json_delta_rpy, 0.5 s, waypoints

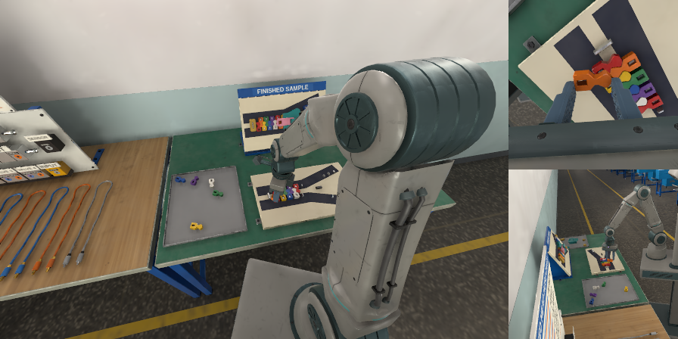R 403 161 84, 0 0 -100, 99 -12 -1, 43. Base. Head 12 49. Camera 0 166 669, 65 14 -75, 21 -98 0

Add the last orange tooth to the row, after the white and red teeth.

{"arm": {"position": {"x": 67.7, "y": -99.8, "z": -16.3}, "rotation": {"roll": -0.2, "pitch": 0.1, "yaw": 29.1}, "grip": 0.30}}
